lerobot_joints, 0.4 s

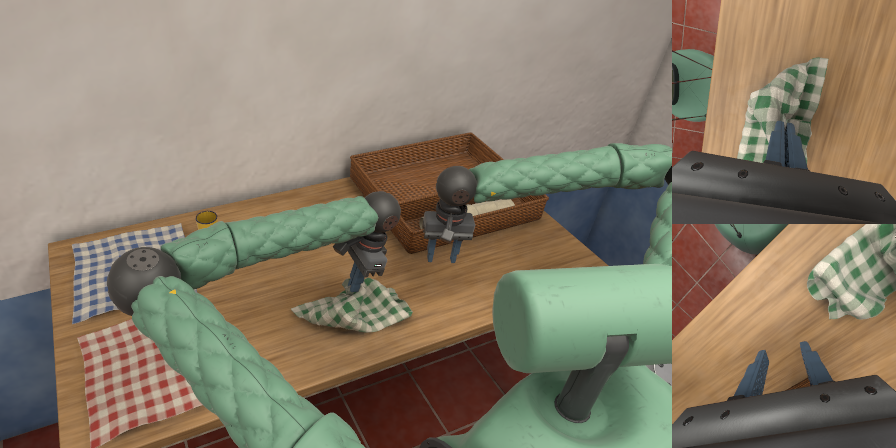R joints 117 60 -115 128 -80 81 -86, 599 -270 123, 0 0 -100, 50 86 0, 45. L joints 98 22 -96 112 94 -98 -6, 633 -43 99, 2 23 -97, 99 -11 -1, 2. Torso joints 535. Base. Camera -130 466 1019, 67 -40 -63, -49 -87 4
{"right_j1.pos": 117.0, "right_j2.pos": 60.2, "right_j3.pos": -114.6, "right_j4.pos": 128.1, "right_j5.pos": -80.4, "right_j6.pos": 81.5, "right_j7.pos": -85.5, "right_grip.pos": 41, "left_j1.pos": 98.1, "left_j2.pos": 21.9, "left_j3.pos": -96.1, "left_j4.pos": 112.5, "left_j5.pos": 94.1, "left_j6.pos": -97.6, "left_j7.pos": -6.1, "left_grip.pos": 2, "t1.pos": 534.8, "forward.pos": 0.0, "left.pos": 0.0, "turn_left.pos": 0.0}

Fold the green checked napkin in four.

{"right_j1.pos": 117.0, "right_j2.pos": 60.2, "right_j3.pos": -114.6, "right_j4.pos": 128.1, "right_j5.pos": -80.4, "right_j6.pos": 81.5, "right_j7.pos": -85.5, "right_grip.pos": 41, "left_j1.pos": 98.1, "left_j2.pos": 21.9, "left_j3.pos": -96.1, "left_j4.pos": 112.7, "left_j5.pos": 93.7, "left_j6.pos": -97.5, "left_j7.pos": -5.8, "left_grip.pos": 0, "t1.pos": 534.8, "forward.pos": 0.0, "left.pos": -0.1, "turn_left.pos": 0.0}
